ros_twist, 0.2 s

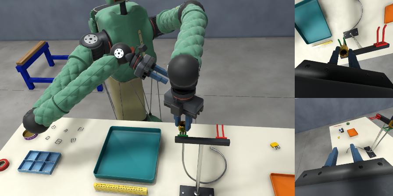R 694 -129 394, 69 58 -44, 67 -74 7, 40. L 932 -224 381, 0 0 -100, 94 35 0, 27. Camera 1350 -545 930, -70 34 -63, 50 86 -9

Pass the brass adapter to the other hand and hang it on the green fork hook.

right_twist: {linear: {x: 0.000, y: 0.000, z: 0.000}, angular: {x: 0.00, y: 0.00, z: 0.00}}
right_gripper: {position: 0.040}
left_twist: {linear: {x: 0.003, y: -0.003, z: -0.028}, angular: {x: 0.00, y: 0.00, z: 0.00}}
left_gripper: {position: 0.000}
